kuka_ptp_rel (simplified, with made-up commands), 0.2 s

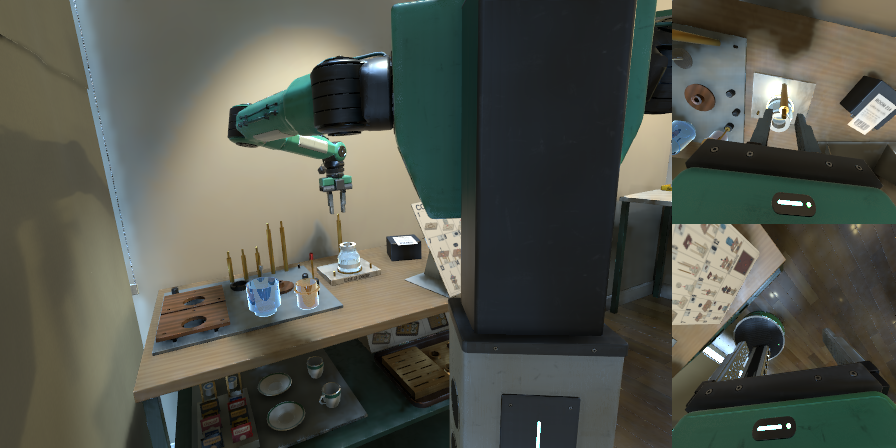R joints 123 69 -107 116 -74 98 -134, 479 -368 471, 0 0 -100, 0 -100 0, 110. L joints 88 50 -103 82 91 -76 63, 660 372 230, 0 0 -100, 52 -86 0, 34. Torso joints 741. Base. Camera -578 164 461, 96 17 -22, 16 -98 -7

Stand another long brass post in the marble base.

R: PTP_REL {A1 -1.14, A2 0.63, A3 -1.43, A4 1.26, A5 -1.61, A6 -2.14, A7 0.17}
L: PTP_REL {A1 -1.92, A2 1.62, A3 2.61, A4 -0.12, A5 -1.32, A6 -0.89, A7 -1.49}
L: GRIP(34.2)
SET_torso({t1 20.0})
